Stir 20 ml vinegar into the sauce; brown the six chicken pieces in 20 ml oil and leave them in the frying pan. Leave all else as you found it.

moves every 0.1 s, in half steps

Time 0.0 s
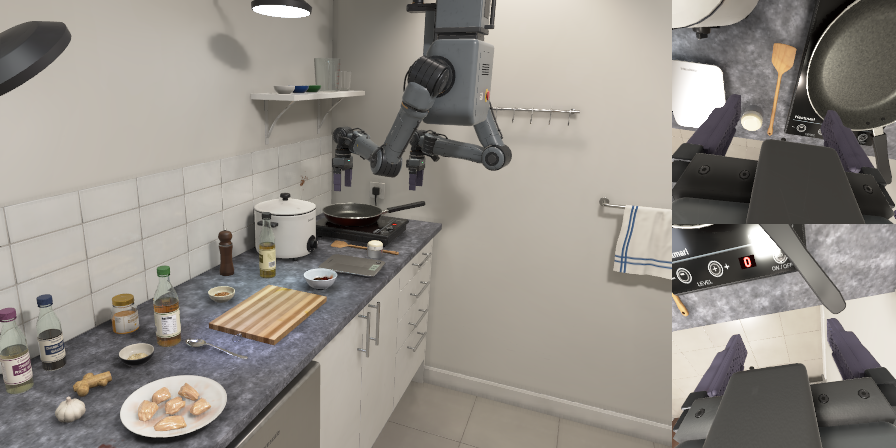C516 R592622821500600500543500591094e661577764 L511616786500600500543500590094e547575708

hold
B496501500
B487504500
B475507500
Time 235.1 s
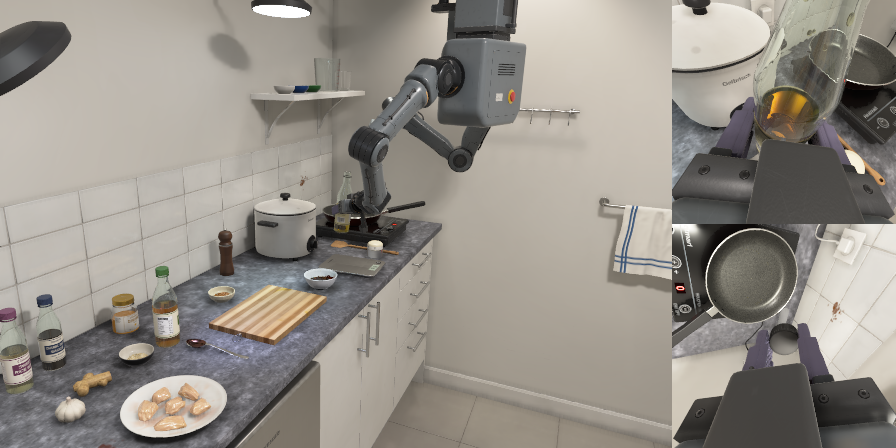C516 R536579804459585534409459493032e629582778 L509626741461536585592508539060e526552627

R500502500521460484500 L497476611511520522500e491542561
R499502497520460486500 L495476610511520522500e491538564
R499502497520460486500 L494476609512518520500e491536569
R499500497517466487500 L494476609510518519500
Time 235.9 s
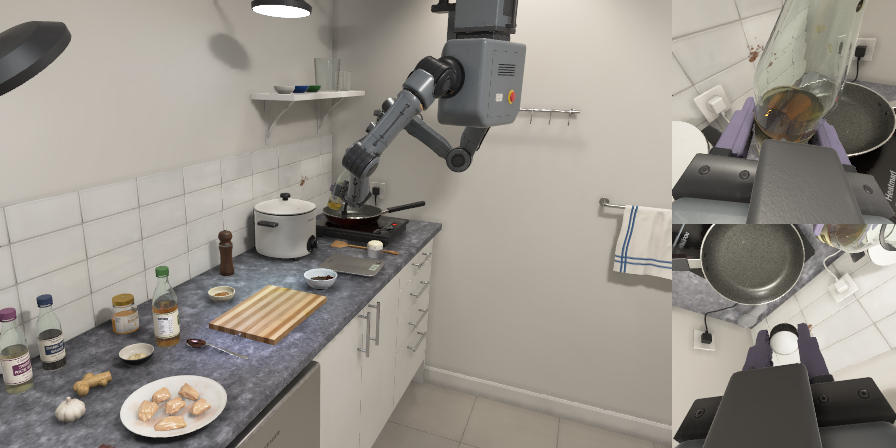C516 R536580803459584535418482446032e628582775 L507617790481511598593535514060e523566660

L510484609507514516500
L523492605506510510500e512512596
L538500600e525514594
L544506585e531514579
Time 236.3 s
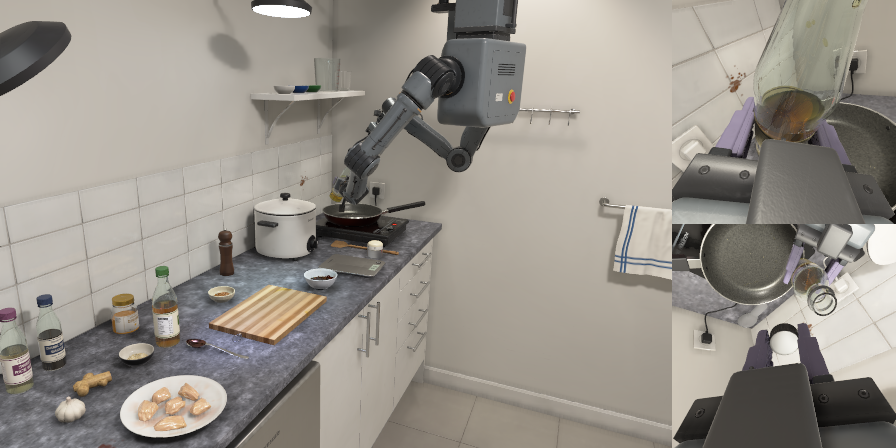C516 R536580803458584535418482446032e628581775 L511615811488505599590542509060e526569681

L538506567
L521504540
L507500516
hold
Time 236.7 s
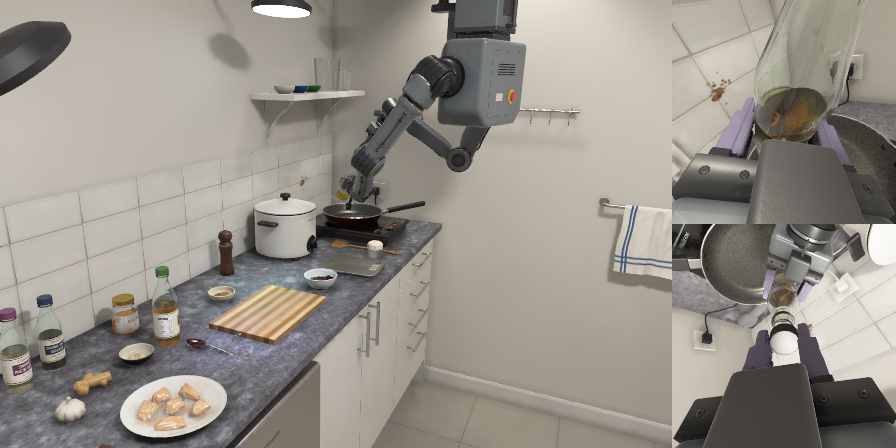C516 R536580803459584535418482446032e628582775 L518616823488506599591541509060e530571690

hold
R497506505
R494514510
R491516511
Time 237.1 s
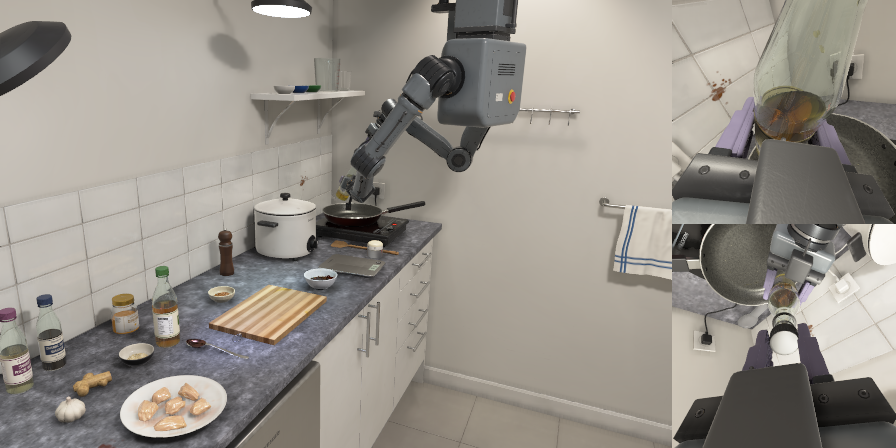C516 R536581804459584535418482446032e628582777 L518616823488506599591541509060e530571690

R491514511498498499500
R494508506 L500498500
R497502501499500502500
hold
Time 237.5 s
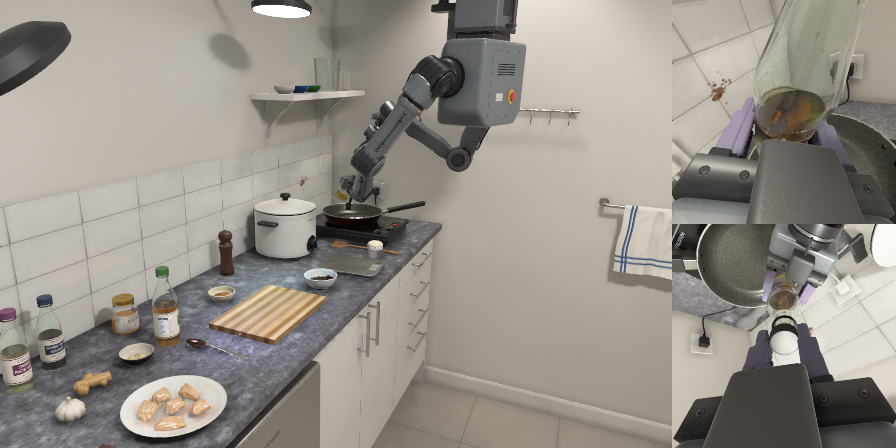C516 R534584806458584534418481446032e628581778 L518616823488506599591541509060e530571690

hold
R499500502
hold
R497502501
